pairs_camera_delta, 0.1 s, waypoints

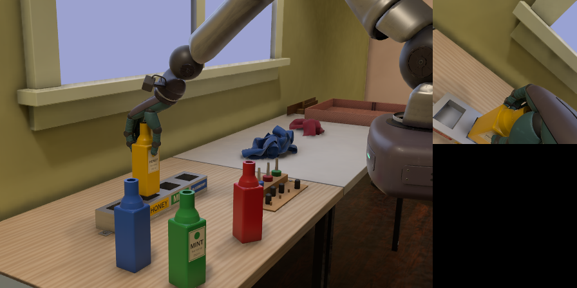R -173 10 1173, -1 97 24, -86 -13 49, 43, tips 15 18 124, 20 76 125, 4 76 125, -13 75 122, -27 73 109. Base. Camera 458, 1 -97 -24

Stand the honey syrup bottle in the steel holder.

position x=-1 y=-1 z=+1 rotation rx=+0.1 ry=-0.2 rz=+0.3 grip=-15 thumb thumb_x=+0 thumb_y=+27 thumb_z=-7 index index_x=+0 index_y=-15 index_z=-3 middle middle_x=+0 middle_y=-8 middle_z=-2 ring ring_x=+1 ring_y=-5 ring_z=-1 little little_x=+0 little_y=+0 little_z=+0 | base forward=-1 left=+0 turn_left=+0.0
